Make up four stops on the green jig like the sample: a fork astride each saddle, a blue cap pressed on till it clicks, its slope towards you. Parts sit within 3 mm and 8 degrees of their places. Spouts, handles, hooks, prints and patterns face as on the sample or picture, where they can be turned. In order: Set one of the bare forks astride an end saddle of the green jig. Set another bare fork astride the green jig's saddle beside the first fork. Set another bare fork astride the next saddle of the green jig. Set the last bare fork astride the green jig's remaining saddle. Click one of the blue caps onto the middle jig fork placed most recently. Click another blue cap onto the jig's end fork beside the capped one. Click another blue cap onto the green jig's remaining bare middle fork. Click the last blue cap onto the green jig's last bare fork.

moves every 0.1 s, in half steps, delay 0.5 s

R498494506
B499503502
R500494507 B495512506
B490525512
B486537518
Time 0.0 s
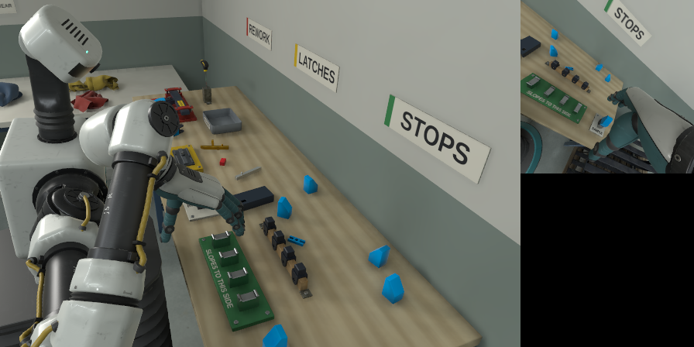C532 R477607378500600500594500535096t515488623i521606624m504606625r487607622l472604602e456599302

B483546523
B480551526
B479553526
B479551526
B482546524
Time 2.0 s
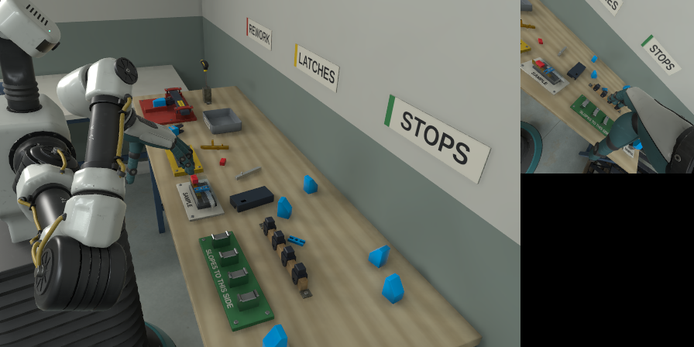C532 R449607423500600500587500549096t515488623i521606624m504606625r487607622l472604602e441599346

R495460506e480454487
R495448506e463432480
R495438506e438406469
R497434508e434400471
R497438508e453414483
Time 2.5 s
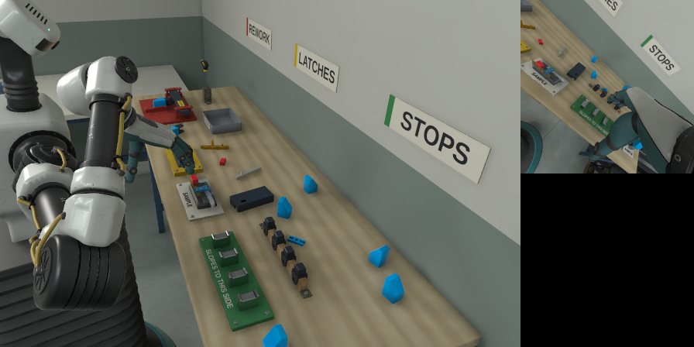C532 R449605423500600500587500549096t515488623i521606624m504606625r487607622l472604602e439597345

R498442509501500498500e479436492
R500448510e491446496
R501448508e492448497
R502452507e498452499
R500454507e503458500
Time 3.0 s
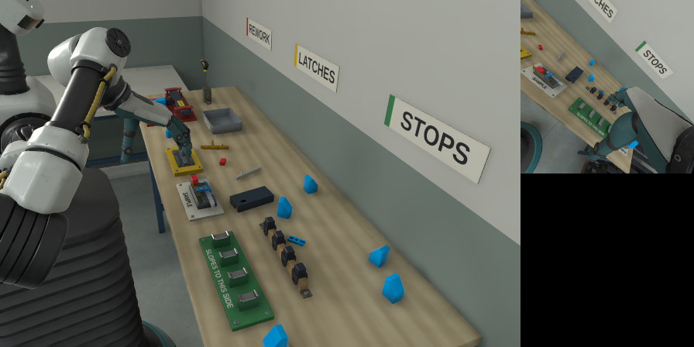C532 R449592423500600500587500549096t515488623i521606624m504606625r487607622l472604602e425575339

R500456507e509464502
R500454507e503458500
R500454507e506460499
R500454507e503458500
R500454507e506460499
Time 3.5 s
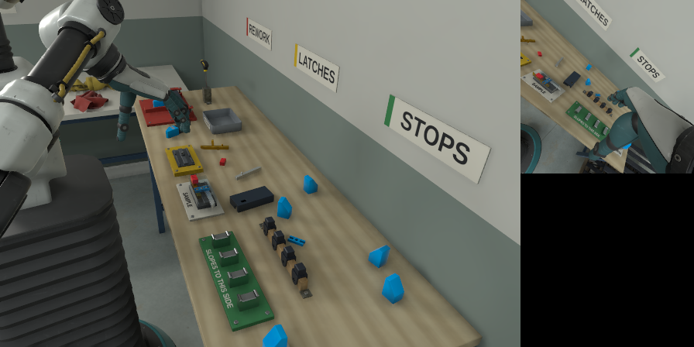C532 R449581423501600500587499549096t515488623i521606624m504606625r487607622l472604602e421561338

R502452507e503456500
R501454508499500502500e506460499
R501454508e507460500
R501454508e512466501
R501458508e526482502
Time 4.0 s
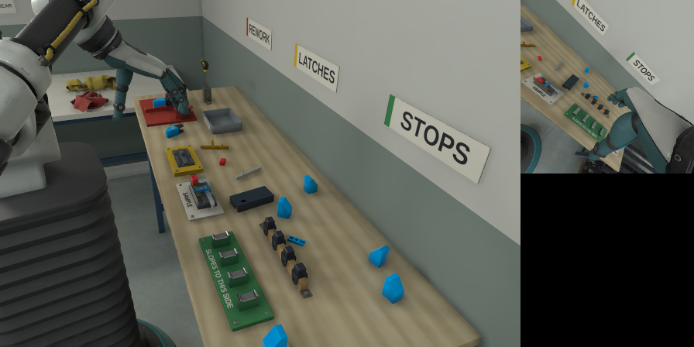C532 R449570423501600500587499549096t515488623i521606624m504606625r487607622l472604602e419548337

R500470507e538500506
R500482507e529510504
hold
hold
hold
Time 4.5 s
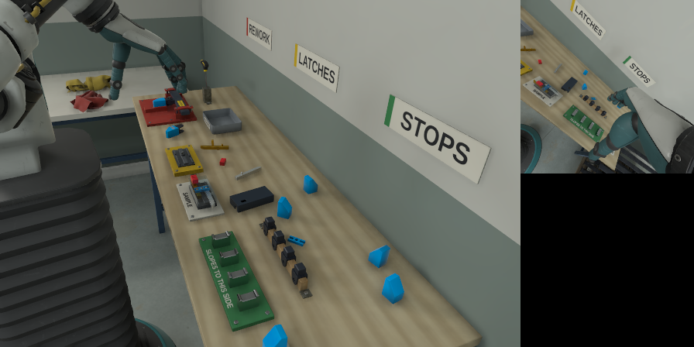C532 R449560423500600500587500549096t515488623i521606624m504606625r487607622l472604602e419537337

R500494507
hold
hold
R498496509502500501500
R495498514504502505500
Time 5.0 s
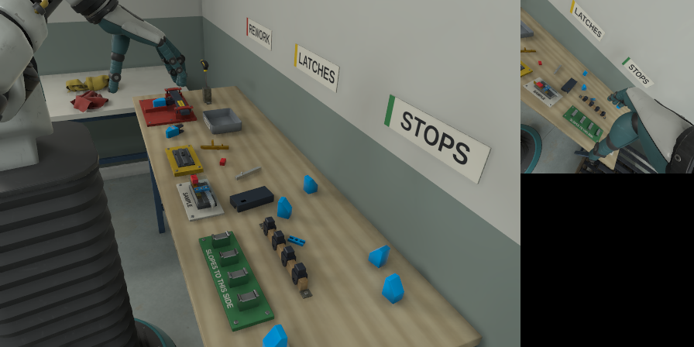C532 R449559423500600500587500549096t515488623i521606624m504606625r487607622l472604602e422537337

R492500521507502510500
R485504526510504517500
R478506533515504524500
R473506540520506530500
R468506546523508537500
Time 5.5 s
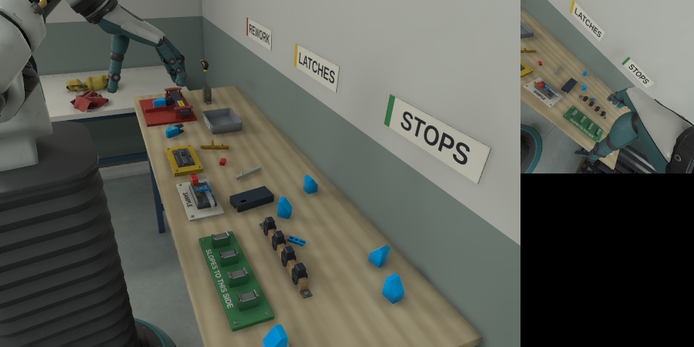C532 R449559424499600501587500549096t515488623i521606624m504606625r487607622l472604602e423538338

R466506549522510544500
R461504553525514551500
R457498555527518557500
R453492557527522565500
R456486557525524573500
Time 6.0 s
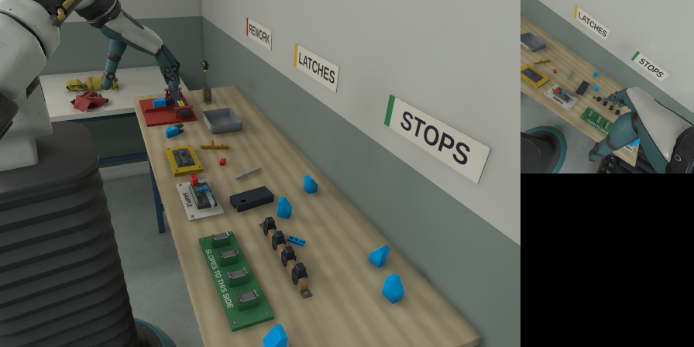C532 R442561432476596517588514545096t515488623i521606624m504606625r487607622l472604602e426539339

R458480556523528579500
R464472555522532588500
R472466554516536596500
R484460552513538604500
R499458549506540609500
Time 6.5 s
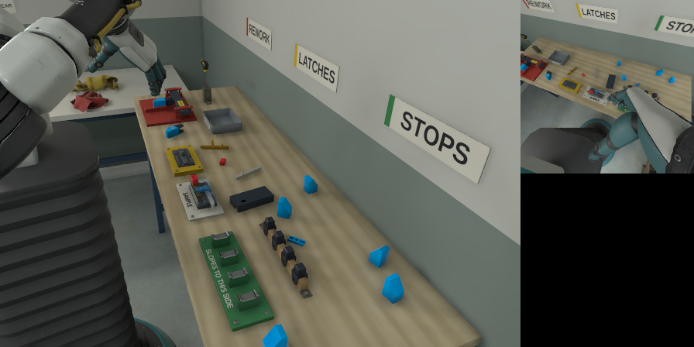C532 R431561443442571540581545539096t515488623i521606624m504606625r487607622l472604602e430542340

R514458545503542617500
R531462543496542624500
R547470537493540627500
R563484532487538632500
R579500528485536638500
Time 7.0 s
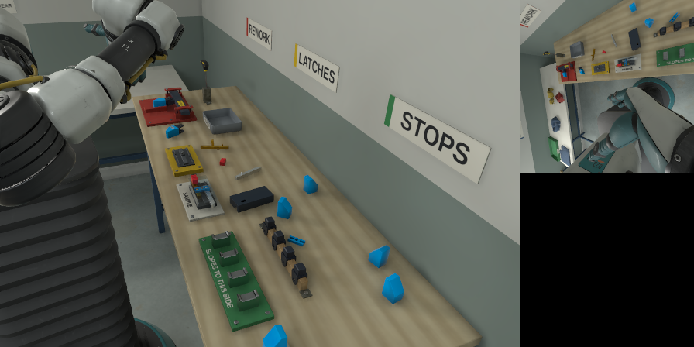C532 R425551456426507567535589530096t515488623i521606624m504606625r487607622l472604602e436552343

R594516525482534639500
R619526521484542635500
R651532515489552629500
R673536501494560612500
R678546488497562602500
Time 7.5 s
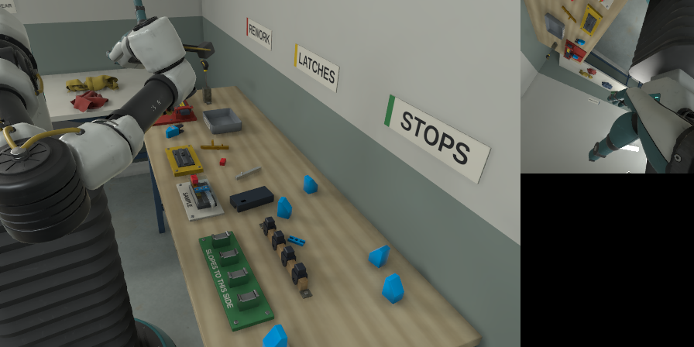C532 R439544463479455587445579527096t515488623i521606624m504606625r487607622l472604602e436566344

R672558473500562597500
R660572459505560598500
R646584447509560596500
R630594439511558593500
R612604433512558588500
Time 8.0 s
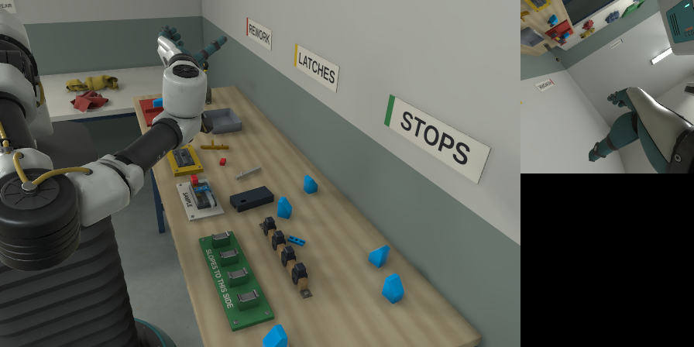C532 R482554462561482578421496561096t515488623i521606624m504606625r487607622l472604602e433576344

R594608430514556585500
R575610429515554581500
R560608430514552575500
R544608431515550571500
R530602435515548564500
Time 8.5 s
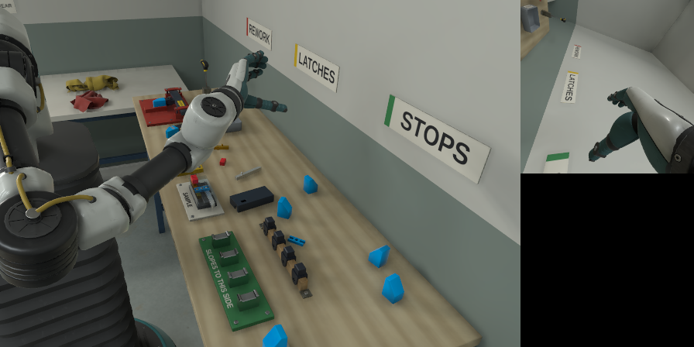C532 R514579446583537543481447583096t515488623i521606624m504606625r487607622l472604602e430585345

R518598439514546558500
R509590444512542554500
R501580451510538547500
R497570458509534542500
R493562462508530536500
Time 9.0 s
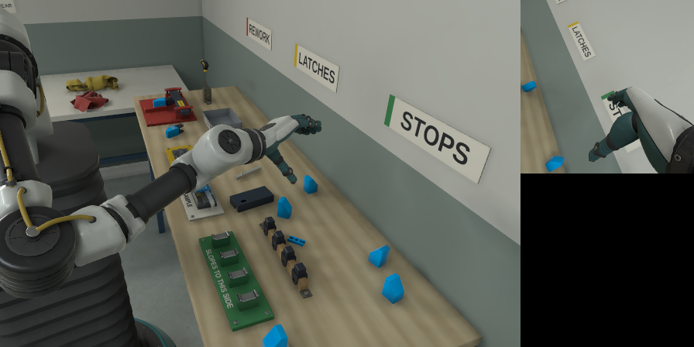C532 R525607427561577520547445568096t515488623i521606624m504606625r487607622l472604602e426592347

R491552468505526531500
R489542474504522525500
R490530483504518518500
R494520488503512512500
R496510495500506507500
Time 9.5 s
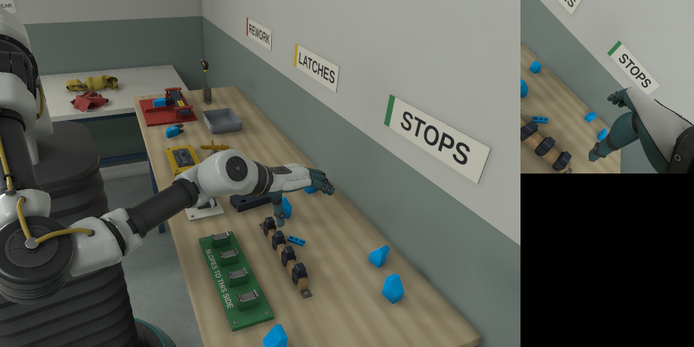C532 R524625417536592515579461547096t515488623i521606624m504606625r487607622l472604602e424596348

hold
R499498502
hold
hold
hold
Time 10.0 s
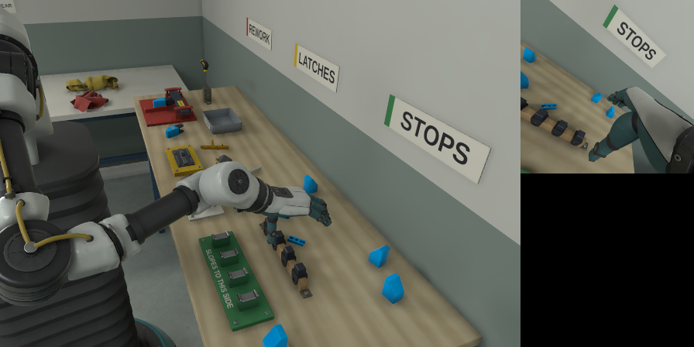C532 R521633412524596514590472534096t515488623i521606624m504606625r487607622l472604602e423598349

hold
R499496504
R498494506
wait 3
R499498502
Rr500498500
Ri501500500m501500500r500475500l501490505
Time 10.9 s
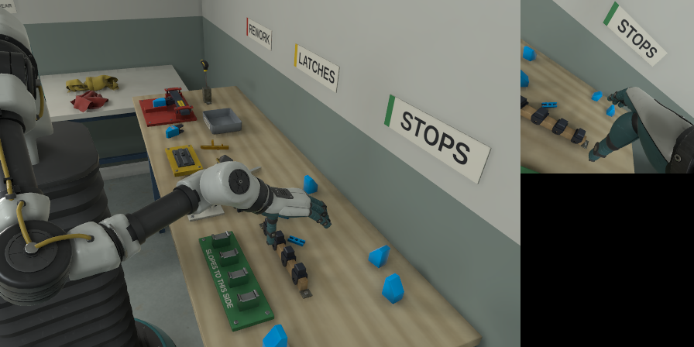C532 R521633412524596513590473535096t515488623i521606624m504606625r487607622l472604602e423598349

Ri502500500m502500500r501445484l504460505
Ri502500500r502442458l507438483
Rr502465448l506450456
Rr501490464l503478457
Rl500499478
Rl500501494
R500506503t500501500i500497501l500501496
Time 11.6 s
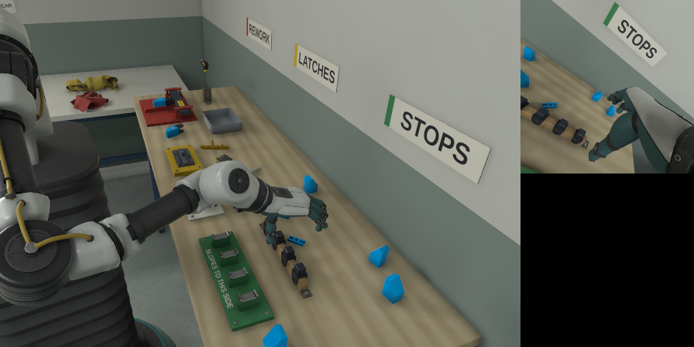C532 R521633412524596513590473535096t515488623i523605624m505606625r488562613l475574609e423598349

R502536504499500504500t500508502i500494502m500496500r500500498
R506566505497502508500t500504501i500495501m500495500r500500499
R514580511491502516500t500503501m500495500
R521576515486500522500t500511502i500497501m500496501l501500499
R525570521484500528500t501530502i500488502m500487501r500500498l501500497
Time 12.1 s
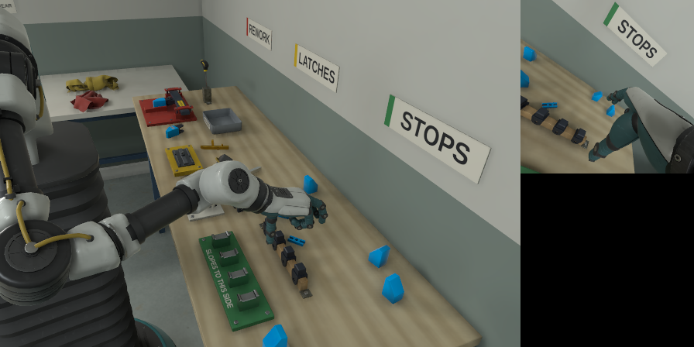C532 R521633412524596513590473535096t515488623i523605624m506606625r490540567l478539563e423598349

R523564519484500528500t500508499i501490499m500489499r500500501l501500500
R516546515487500520500t500500498i501495498m501490499l500500501
R508526509492500511500t499498498i500497498m501488499
R503510502t500508499i500490499m500488500
Rt500509500i500488500m500495500
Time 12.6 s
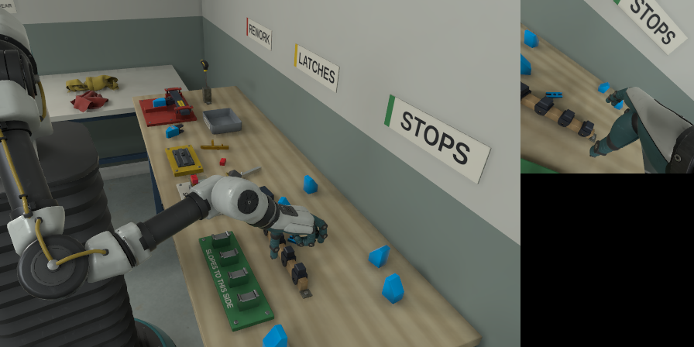C532 R524651414510599506593488535076t515506627i523595627m506597626r490540565l479539559e425618369

Rt500504500i500494500m500496500
Rt500502500m500498500
Rt501512499i499494500m500493499r500500498l501500498
Rt500499500i500499500m500500501r501500500l501500500
Rt500510498i500494499m500496499r500500499l500500499
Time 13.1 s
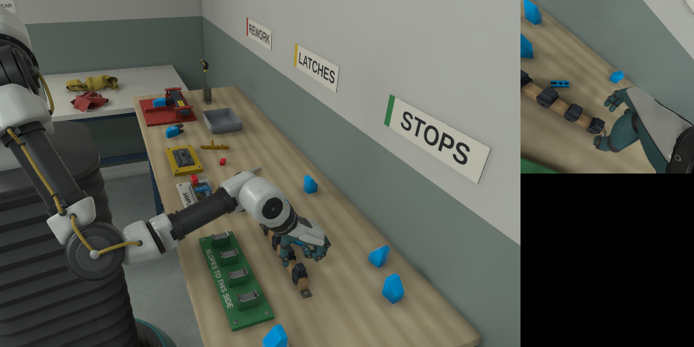C532 R527658415500600500593500536053t515513624i524582625m506579625r490540566l478539560e429622381

R497496500t499496500i500502500m500502500r500500501l500500501
Rm500502500
Rt500494501
hold
hold
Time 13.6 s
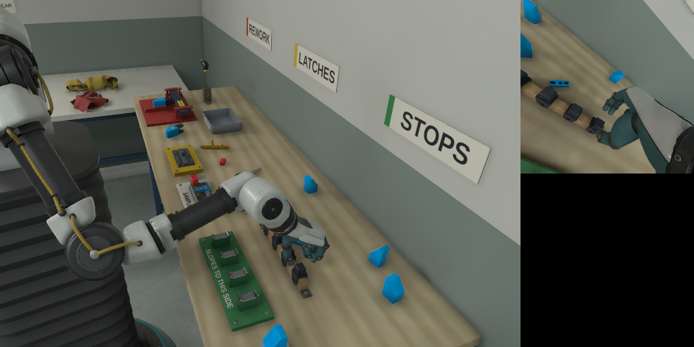C532 R527658415500600500593500536041t515520624i523576625m506575625r490540566l479539559e429622381

R497514500i500499500m500499500
R496530502t500502500i501500500m499500500
R496544502t500507499i500498500m500498500r500500499l500500499
R497542500t500502500i500498500r500500499l501500500
R497536500t500505500i500497500m500497500l500500499
R497524500t500498500i500499500m500499500r500500501l500500501
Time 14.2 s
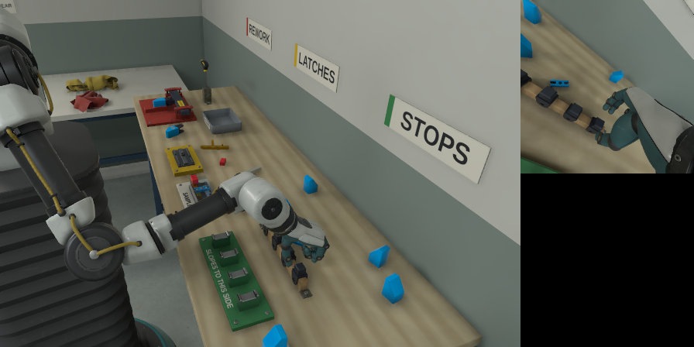C532 R527658415500600500593500536045t515517624i523577625m507577625r490540566l479539560e429622381

R497512500t500498500
hold
hold
Rt500506500i500495500m500495500l500500499
Rt500512500i500489500m500489500
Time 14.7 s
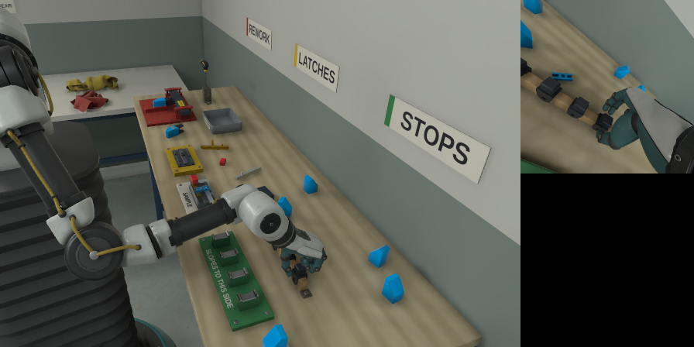C532 R526668415500600500593500536037t515522624i524574625m506574625r490540566l479539559e427624384

Rt500511500i500489500m500488500
Rt500502500i500497500m500498500
Rt501506498i499499499m500499498r500500498l501500499
Rt501515495i499496498m500496497r500500497l501500497
Rt502519494i499493498m499493497r500500497
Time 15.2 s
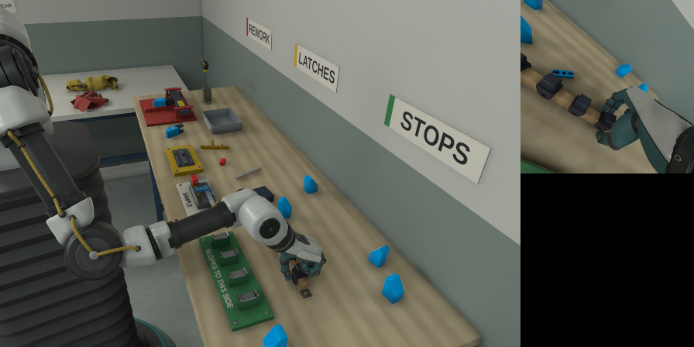C532 R526669415500600500593500536033t515523624i524571625m506571625r490540567l478539560e427624384

Rt501516495i499492498r500500497l501500497
Rt501517495i499489497m499490497r500500497
Rm500490497r500500497l501501498
Rr500500497l500500498
Rl500500498
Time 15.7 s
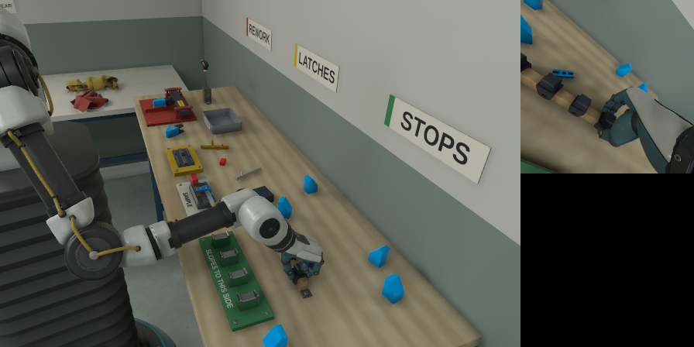C532 R526669415500600500593500536023t515529624i523567625m507567625r490540564l479539557e427624384

R499488502r500501497l500500498
R499472502
R496450499500494500500
R491428496500486500500r500501499l500501499
R478420486499468502500
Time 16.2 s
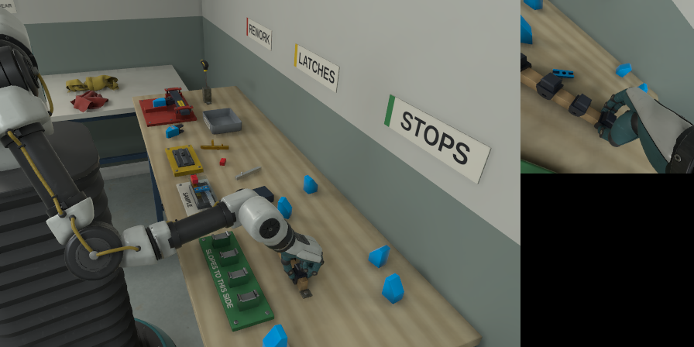C532 R526669415500600500593500536022t515529624i524566625m506566625r490540560l479539554e427624384

R462424474499446502500
R448442466500426500500i499491498r499501499l500501499
R441468462500416500500
R440488463502412501500
R440496463502412501500
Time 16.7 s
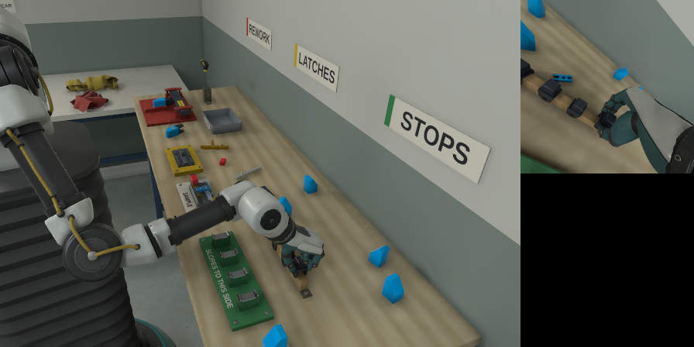C532 R526660414500600500591500541022t515529624i524566625m506566625r490541557l479540552e428620376

R443502463502412501500
R443510463502412501500
R443518463502412501500
R443522463502414501500
R451520469502426501500
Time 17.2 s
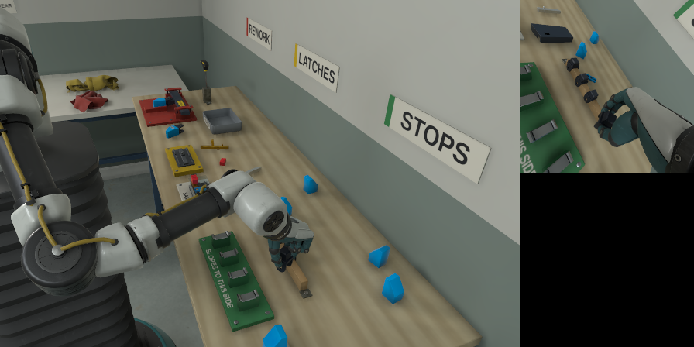C532 R513651406500600499550501586022t515529624i524566625m506566625r490542556l478541551e430597352

R464514478502448501500
R478506489499470502500
hold
R497498500
hold
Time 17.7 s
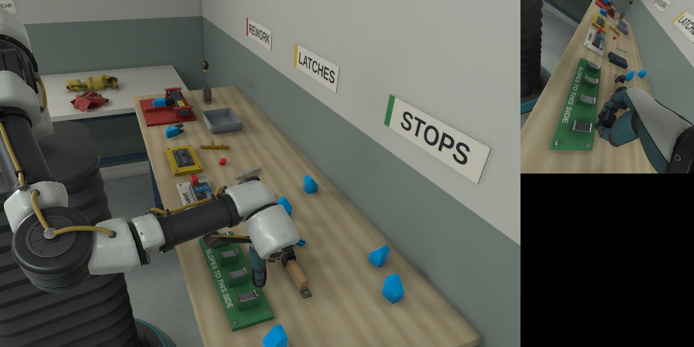C532 R500655397500600500482500598022t515529624i524566625m506566625r490542556l478541551e432595353

hold
hold
R497500500500498500500
R497504500
R497516500501498498500
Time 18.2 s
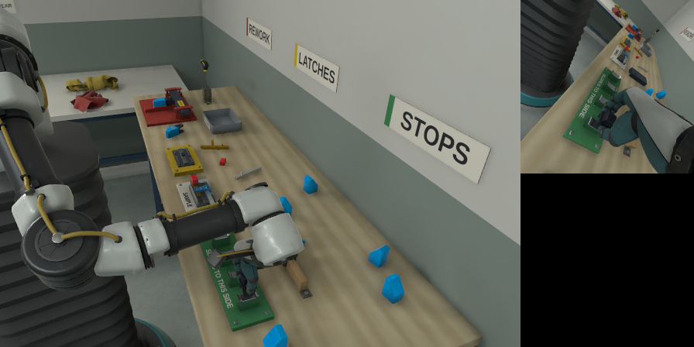C532 R496657395499600499464500593022t515529624i524566625m506566625r490542556l478541551e433597354

R497528500
R497536500
R499534502
R499526502
R499518502
R499508502
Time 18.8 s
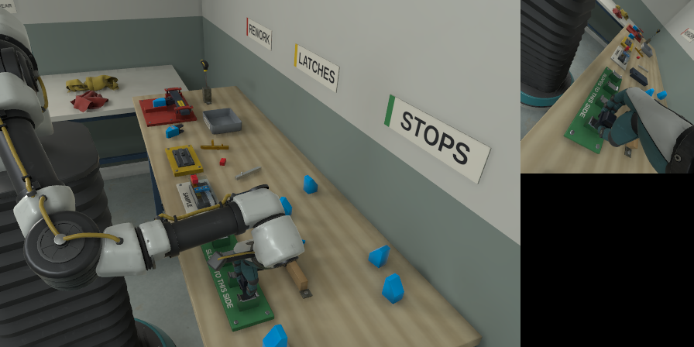C532 R496659395500600500463500593022t515529624i524566625m506566625r490542556l478541551e432599356

Rt501513497i499493498m500493498
R496500502t500505499i500498499m500498499
Rt500499500i500501500m500501500
Rt500497500i500504500m500504500
Rt500496499i500505500m500505500
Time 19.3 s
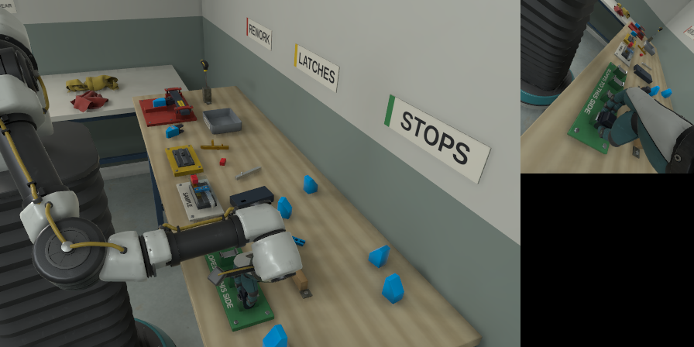C532 R497666395500600500463500593022t515529624i524566625m506566625r490542556l478541551e432604359

Rt500494500i500506500m500506500r500500503l500500503
R499496502r500499504l500499503
Rr500498507l501498506
Rl500499503
Rr500499505l500500502
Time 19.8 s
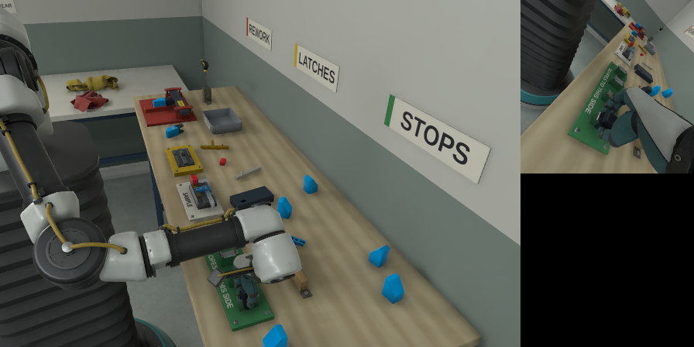C532 R496667395500600500463500593028t515526624i524568625m506568625r490542556l478541551e432604360

Rr500500502l500500502
Rr500500502
hold
Rl501500501
R499488502t501497500i500503500m500503500
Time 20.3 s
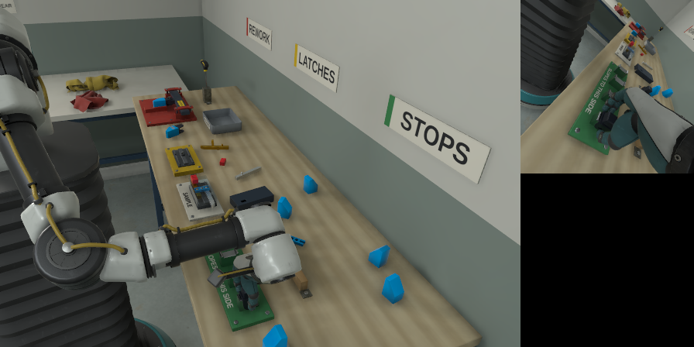C532 R496667395500600500463500593038t514520624i524573625m506573625r490540564l478540556e432604360

R499472502l501500501
R500454503500504500500t500497500i500503500m500503500
R502438507500508500500
R512444521500526500500
R525466541500550500500
R536486559502574501500
